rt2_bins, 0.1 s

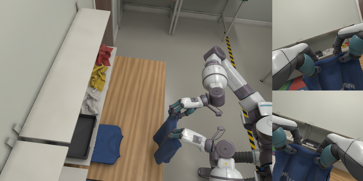R 679 -52 1207, 52 31 -80, 84 1 55, 2, tips 23 48 151, 30 70 153, 6 71 153. L 678 59 1204, 51 -31 -80, -84 -1 -54, 2, tips 22 -49 152, 29 -71 154, 6 -70 154. Base. Camera 899 517 2194, 1 -59 -81, -99 -10 7

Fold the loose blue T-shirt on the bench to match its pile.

0 128 128 128 128 128 128 255 128 128 128 128 128 128 128 128 128 128 128 128 128 128 128 255 128 128 128 128 128 128 128 128 128 143 128 128
